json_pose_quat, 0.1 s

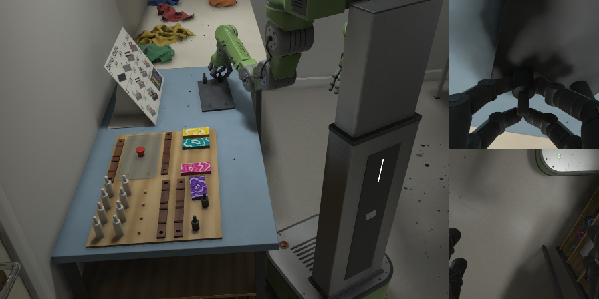R 338 -311 22, 0 0 -100, 0 100 0, 126, tips 18 -74 147, 18 74 147, -18 74 147, -18 -74 147. L 711 128 38, 43 -2 -90, 7 100 1, 17, tips 18 16 147, 18 -18 147, -18 -9 144, -18 8 144. Base. Camera -884 898 887, 73 -36 -58, -47 -88 -5
{"right": {"position": [0.338, -0.311, 0.022], "rotation": [0.001, 0.000, -1.000, -0.001], "gripper": 0.126, "thumb": [0.018, -0.074, 0.147], "index": [0.018, 0.074, 0.147], "middle": [-0.018, 0.074, 0.147], "ring": [-0.018, -0.074, 0.147]}, "left": {"position": [0.711, 0.128, 0.038], "rotation": [0.220, 0.037, 0.975, -0.004], "gripper": 0.017, "thumb": [0.018, 0.016, 0.147], "index": [0.018, -0.018, 0.147], "middle": [-0.018, -0.009, 0.144], "ring": [-0.018, 0.008, 0.144]}, "base": [0.000, 0.000, 0.000]}

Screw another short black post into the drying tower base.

{"left": {"gripper": 0.002, "thumb": [0.018, 0.013, 0.146], "index": [0.018, -0.013, 0.146], "middle": [-0.018, -0.010, 0.144]}}
